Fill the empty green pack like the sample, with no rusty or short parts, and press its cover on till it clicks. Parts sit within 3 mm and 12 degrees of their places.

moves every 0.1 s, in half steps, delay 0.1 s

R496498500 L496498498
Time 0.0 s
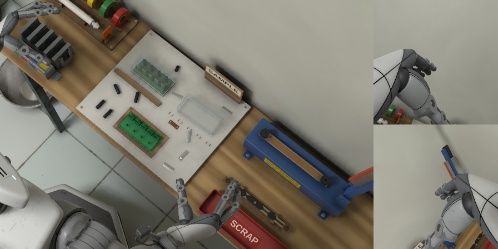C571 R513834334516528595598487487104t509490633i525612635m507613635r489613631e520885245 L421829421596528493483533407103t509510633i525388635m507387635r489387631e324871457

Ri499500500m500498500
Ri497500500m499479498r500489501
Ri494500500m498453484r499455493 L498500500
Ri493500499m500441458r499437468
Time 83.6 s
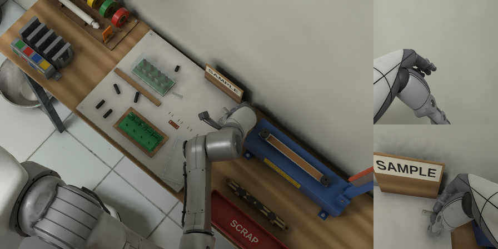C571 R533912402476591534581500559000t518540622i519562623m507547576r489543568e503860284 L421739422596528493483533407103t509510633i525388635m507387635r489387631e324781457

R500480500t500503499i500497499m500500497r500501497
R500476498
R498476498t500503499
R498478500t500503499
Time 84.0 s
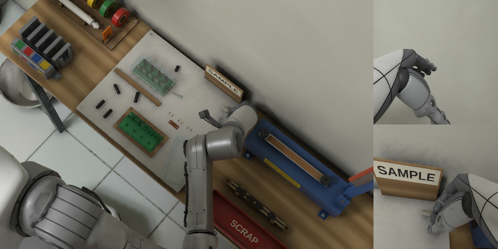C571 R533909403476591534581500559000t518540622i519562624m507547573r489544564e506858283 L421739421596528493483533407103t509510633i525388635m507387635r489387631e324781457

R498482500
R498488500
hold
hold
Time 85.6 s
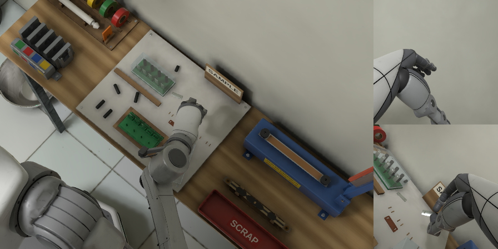C571 R504896395533587538510457590000t518540623i519561624m507548571r489545563e497858266 L421739421596528493483533407103t509510633i525388635m507387635r489387631e324781457

R446500483500458450500
R446502481500458448500
R446504481502458448500
R448506482502460450500e492494481
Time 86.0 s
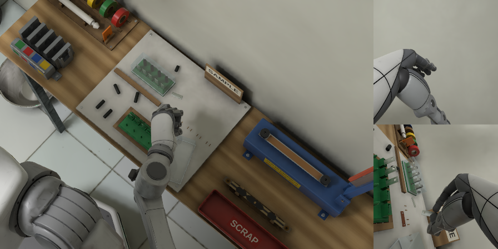C571 R493895392550570551467461586000t518540622i519561624m507548570r489545562e494857260 L421739422596528493483533407103t509510633i525388635m507387635r489387631e324781457

R448506482502462452500
R452508482502464454500
R456512484501468460500
R460514485500472468500e495498493
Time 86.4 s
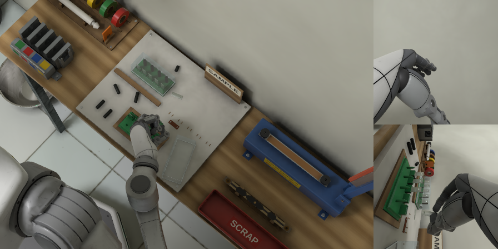C571 R482896389556550566434479572000t518540622i519561624m507548570r489545562e491856256 L421739421596528493483533407103t509510633i525388635m507387635r489387631e324781457

R467518488498482480500e494500497
R477520491499490490500e490506499
R488514497t500504499e494506501
R496506498t499503499i500496498m500500501r500500501e500502502
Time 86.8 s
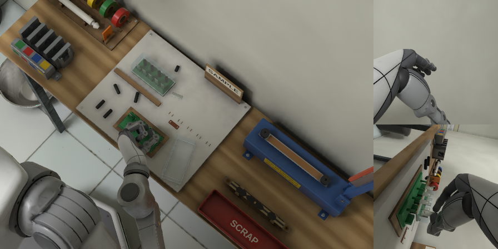C571 R476899387555542572424489564000t518540622i519561624m507548570r489545562e489857256 L421739422596528493483533407103t509510633i525388635m507387635r489387631e324781457

R498500498500500500500t499503499m500500502r500500502e502500502
Rm500500503e502500502
Rt500503498
hold
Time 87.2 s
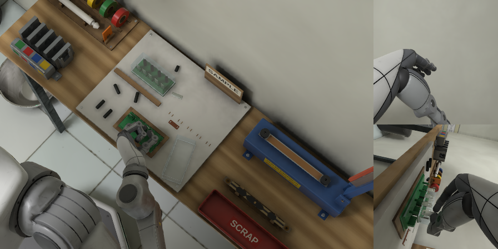C571 R476900387555542572424489564000t518540623i519561624m507548572r489545564e489857256 L421739422596528493483533407103t509510633i525388635m507387635r489387631e324781457

hold
R500498498
hold
Rt500504499m500500501r500499501
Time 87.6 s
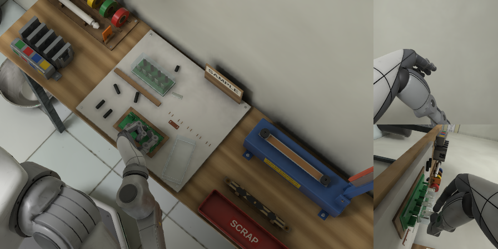C571 R476900387555542572424489564000t518540622i519561624m507548573r489545564e490857256 L421739422596528493483533407103t509510633i525388635m507387635r489387631e324781457

hold
Rt500504499
Rt500503499
R498500498
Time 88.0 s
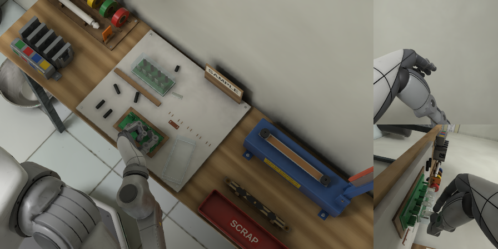C571 R476900387555542572424489564000t518540622i519561624m507548573r489544565e490857256 L421739422596528493483533407103t509510633i525388635m507387635r489387631e324781457

R498504498502500502500
R498506498t500504499
R500506498t500503499
R500504500502500500500t500503499
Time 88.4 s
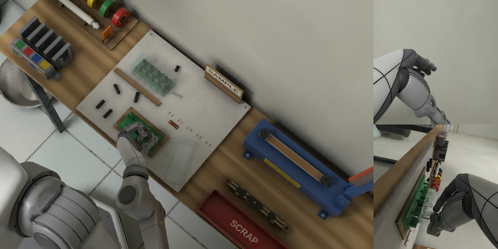C571 R476901387554542573424487564000t518540622i519561624m507548573r489544565e492856257 L421739422596528493483533407103t509510633i525388635m507387635r489387631e324781457

R500504500t500503499
R498506498t500504499
R498506498t499504499
R500504498t499504499
